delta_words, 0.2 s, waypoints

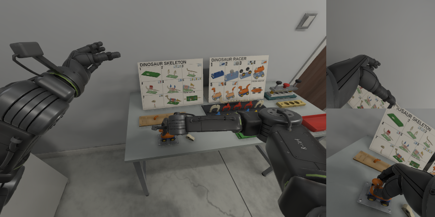R 3 509 379, -23 97 -1, 2 1 100, 12, tips 12 26 105, 21 50 106, 6 51 106, -9 36 47, -18 35 43. L -143 108 337, 74 -11 67, 67 -2 -74, 81, tips 13 10 103, 18 -89 104, 3 -89 105, -11 -90 102, -24 -88 86. Base. Camera 576, 0 68 73, 100 0 0

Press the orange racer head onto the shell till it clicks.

R up 20 tipaway 0 open 20t500489500i500513500m500511500r500499503l500499503 L away 1 B500500500
